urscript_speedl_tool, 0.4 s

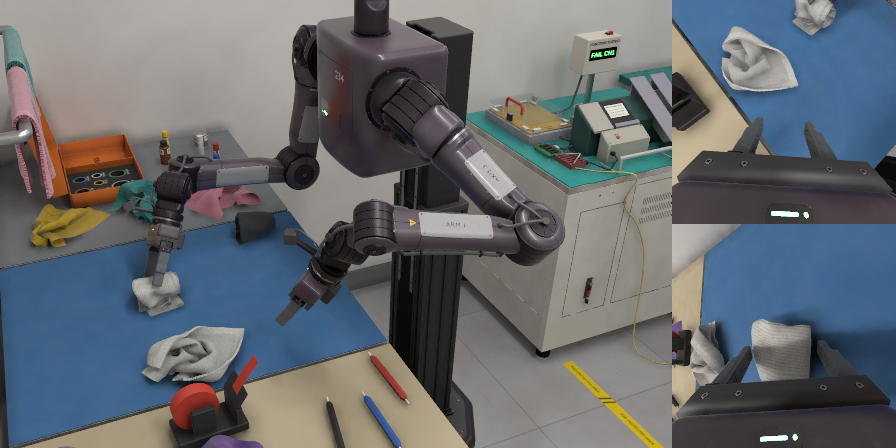R -406 922 1348, -20 78 -60, -43 48 77, 94. L -93 853 1148, -53 82 20, 35 0 94, 59. Base. Camera 1744, 0 50 86, 100 1 0

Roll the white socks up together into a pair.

speedl(in_tool([-0.013, -0.007, 0.021, 0.30, 0.01, 0.15]), a=5) # right
rq_move(44) # right
speedl(in_tool([0.001, 0.003, -0.001, 0.00, 0.00, 0.00]), a=5) # left
rq_move(118) # left
set_base([0.000, 0.000, -0.004])
